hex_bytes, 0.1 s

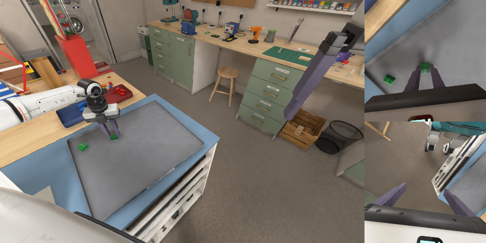R 269 181 183, 0 100 0, -94 0 34, 128. L -333 544 452, 0 100 0, 97 0 25, 30. Base. Head 20 45. Camera 1369, 0 71 71, 100 0 0

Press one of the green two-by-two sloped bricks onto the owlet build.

8008008008008008000008007FF7DB800800800D71800800800800800
